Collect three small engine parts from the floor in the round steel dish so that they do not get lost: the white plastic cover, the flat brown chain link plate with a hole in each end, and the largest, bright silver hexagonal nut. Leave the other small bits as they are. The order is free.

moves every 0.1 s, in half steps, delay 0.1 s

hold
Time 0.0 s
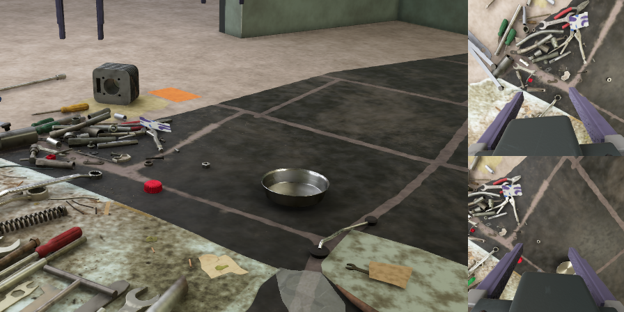C521 R498555659500600500600500502080e549496637 L413577647500600500600500502080e412517591

R500502500 L500502500
R500506500 L500506500
R500508500e500508500 L500508500e500508500
hold
L500500500
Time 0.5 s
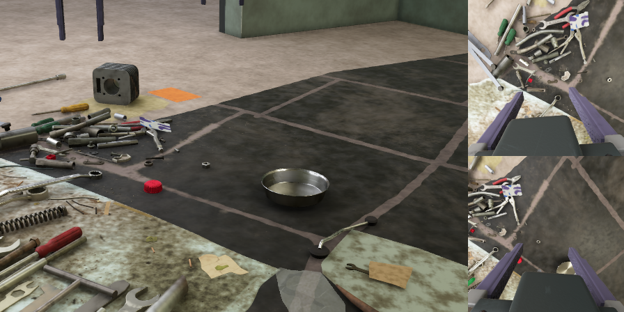C521 R498556659500600500600500502080e549497637 L413578647500600500600500502080e412518591

hold
hold
hold
hold
L501528494502510506460
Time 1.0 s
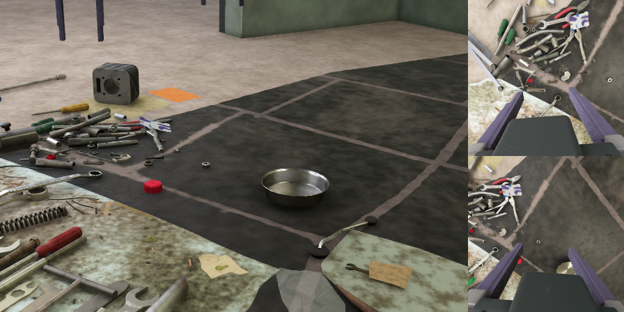C521 R498556659500600500600500502080e549497637 L413578647500600500600500502080e412518591

L503558490506522511460
L505582484507530515460
L507588482508534517460
L507592482509534518461
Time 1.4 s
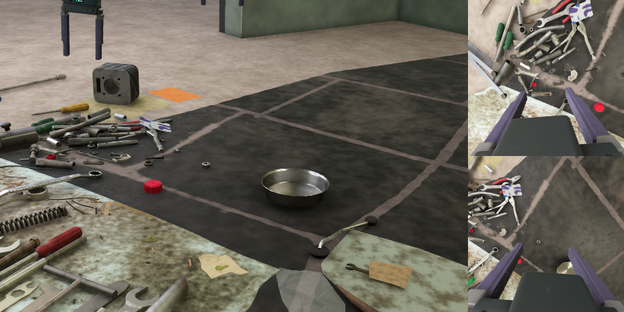C521 R498556659500600500600500502080e549497637 L414592644491599505598510484059e414522587

L505592484509536518500
L505592484509536518500
L503590485509534518500
L504590482509534518500
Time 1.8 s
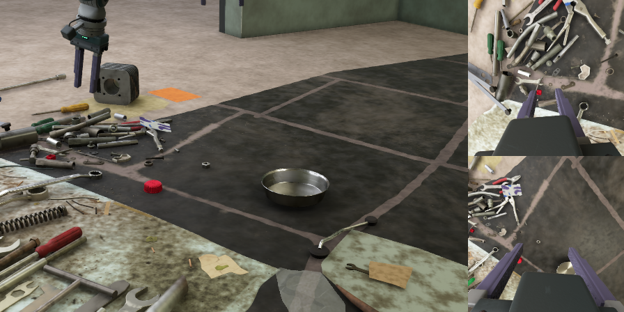C521 R497556659500600500600500502080e549497637 L415611641481597515589524461029e418529583

L504590482509534518500
L504590482509534518500
L503590485509534518500
L504586482508534517500
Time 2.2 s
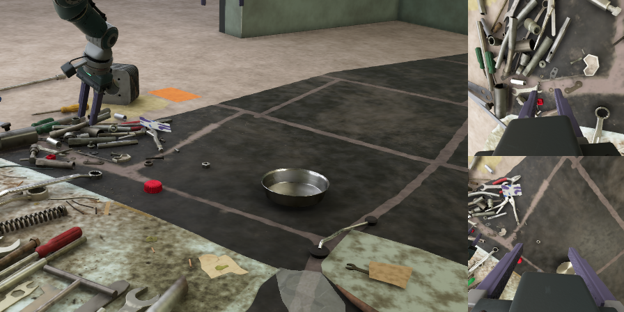C521 R497556659500600500600500502080e549497637 L415630637473593526573537443029e426537581

L505578481508530517500
L509560475507526512500
L509540473505520509500
L502520480502510506500
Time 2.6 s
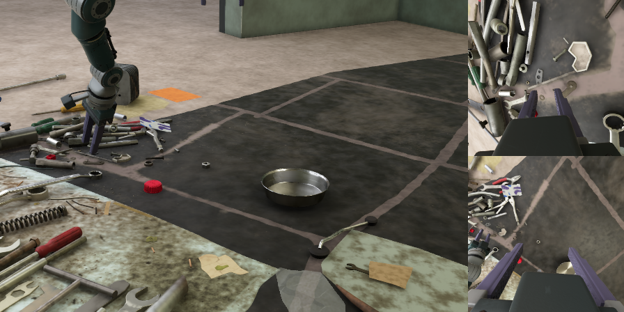C521 R498556659500600500600500502080e549497637 L417643633471589535558546433029e436543581

hold
L497500500
hold
hold
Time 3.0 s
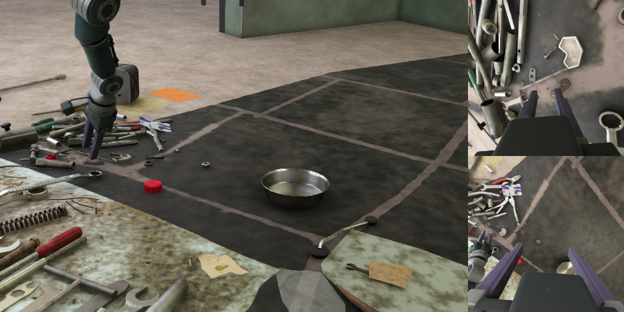C521 R497556659500600500600500502080e549497637 L417644632470588536557547432029e437543581

L500502500
L500508500
L498510501
L498512501
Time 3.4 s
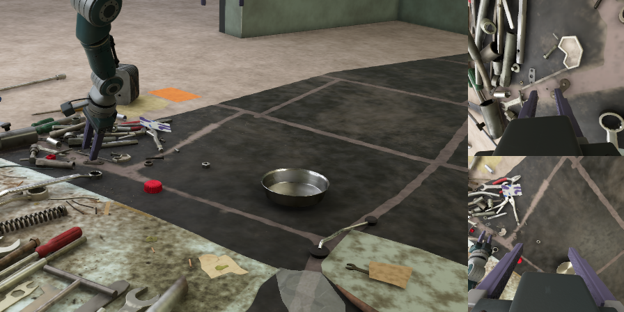C521 R498556659500600500600500502080e549497637 L417645631470588536557547432029e438544582

L498512501
L500510500
L502500499
hold
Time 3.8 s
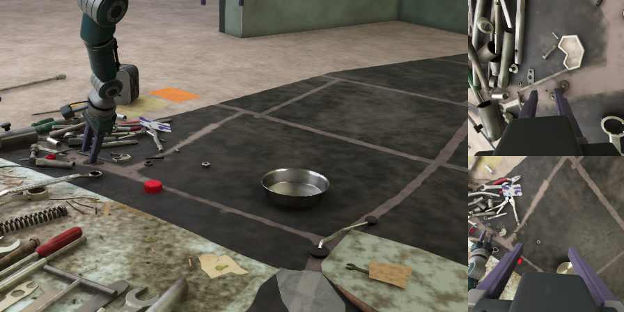C521 R497556659500600500600500502080e549497637 L417646632470588536557547432029e440544584

hold
hold
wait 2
L505502491
L511504484
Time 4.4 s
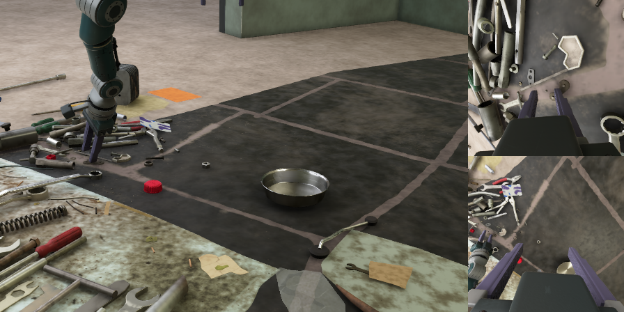C521 R497556659500600500600500502080e549497637 L417646632470588536557547432029e440544583

L518504474
L526504468
L529504465
L527504469
